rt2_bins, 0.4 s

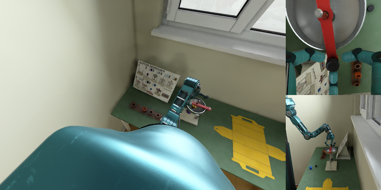R 562 -77 235, 0 0 -100, -84 55 0, 38, tips 0 -27 136, 24 14 137, -23 14 136. Base. Camera 88 27 875, 46 27 -85, 50 -87 0

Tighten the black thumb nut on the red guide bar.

0 128 128 127 129 128 128 191 128 128 128 128 128 128 128 128 128 128 128 128
